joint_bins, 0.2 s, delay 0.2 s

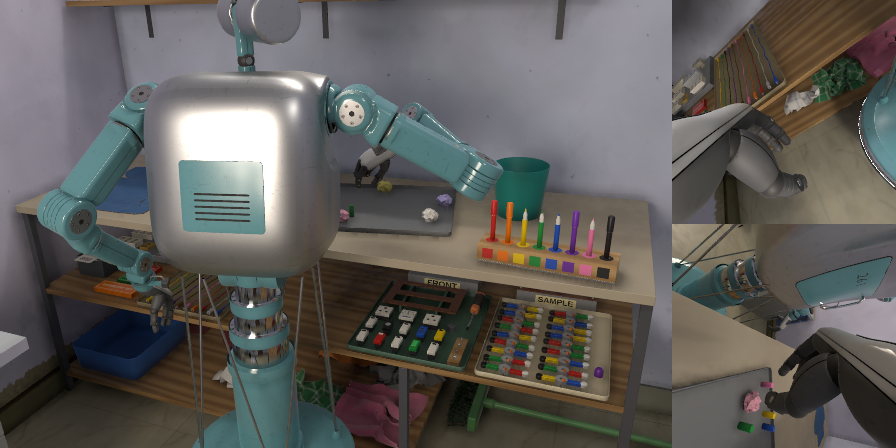R joints 8 60 -2 131 102 -79 -96, 337 -222 911, 40 30 -87, -59 81 0, 16, tips 15 25 124, 15 69 125, 6 44 74. L joints -45 24 -1 104 10 -27 15, 111 323 564, -26 0 -97, -97 0 26, 46, tips 15 -16 124, 21 -77 125, 4 -77 125. Torso joints 270. Base. Camera -1258 -467 1456, 91 19 -38, 19 -98 -4

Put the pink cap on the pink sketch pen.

161 96 93 108 115 113 122 42 128 128 128 128 128 128 128 128 128 128 128 128 128 128 128 128 123 128 128 128 128 128 128 128 128 128 128 128 128 128
